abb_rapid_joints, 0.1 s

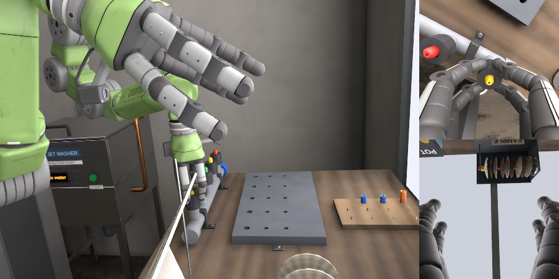R joints 30 -5 58 97 67 -122 -62, 567 -362 367, 82 0 -57, 0 100 0, 126, tips 18 -74 147, 18 74 147, -18 74 147, -18 -74 147. L joints -29 -40 93 50 133 129 -80, 391 27 83, 0 0 -100, 46 -89 0, 6, tips 19 11 145, 18 -11 145, -18 -11 145, -18 13 145. Torso joints 718. Base. Camera 612 -675 409, -22 94 -26, 97 20 -10
T_ROB_R: MoveAbsJ [30.2,-4.5,58.2,97.0,66.9,-122.4,-62.2], vmax, fine, tool0;
T_ROB_R: g_MoveTo 126.1;
T_ROB_R: Set_thumb [18.4,-73.8,146.7];
T_ROB_R: Set_index [18.4,73.7,146.7];
T_ROB_R: Set_middle [-18.4,73.7,146.7];
T_ROB_R: Set_ring [-18.4,-73.7,146.7];
T_ROB_L: MoveAbsJ [-28.9,-40.2,93.3,50.0,133.3,129.2,-80.2], vmax, fine, tool0;
T_ROB_L: g_MoveTo 5.9;
T_ROB_L: Set_thumb [19.3,10.8,145.1];
T_ROB_L: Set_index [18.4,-11.1,145.2];
T_ROB_L: Set_middle [-18.4,-11.4,145.1];
T_ROB_L: Set_ring [-18.4,13.5,145.5];
Set_torso [717.8];
Set_base [0.0,0.0,0.0];

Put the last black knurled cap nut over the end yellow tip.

T_ROB_R: Set_index [18.4,73.6,146.7];
T_ROB_R: Set_middle [-18.4,73.6,146.7];
T_ROB_L: MoveAbsJ [-28.8,-41.8,96.5,46.6,135.1,126.5,-107.0], vmax, fine, tool0;
T_ROB_L: g_MoveTo 0.0;
T_ROB_L: Set_thumb [18.3,1.1,141.1];
T_ROB_L: Set_index [18.4,4.5,138.2];
T_ROB_L: Set_middle [-18.4,4.0,138.2];
T_ROB_L: Set_ring [-18.4,-2.9,138.5];
